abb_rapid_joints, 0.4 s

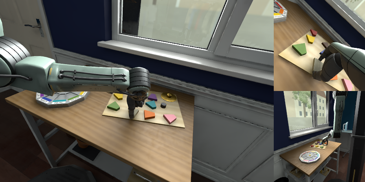R joints 63 3 85 36 -78 -77, 375 -319 31, -1 0 -100, 99 16 -1, 30, tips 20 22 149, 20 89 150, 8 52 88, -13 48 78. Torso joints 779. Camera -65 -436 440, 82 20 -54, 30 -95 10
MoveAbsJ [63.5,3.2,85.0,35.6,-78.3,-77.4], vmax, fine, tool0;
g_MoveTo 29.5;
Set_thumb [19.6,21.9,148.7];
Set_index [19.6,88.8,150.1];
Set_middle [7.9,52.2,87.8];
Set_ring [-13.2,48.3,77.8];
Set_torso [779.5];

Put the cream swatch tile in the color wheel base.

MoveAbsJ [63.5,2.9,87.5,35.4,-80.2,-76.0], vmax, fine, tool0;
g_MoveTo 13.8;
Set_thumb [20.6,35.8,146.7];
Set_index [21.6,74.8,148.1];
Set_middle [7.9,51.6,81.4];
Set_ring [-13.2,48.3,72.5];
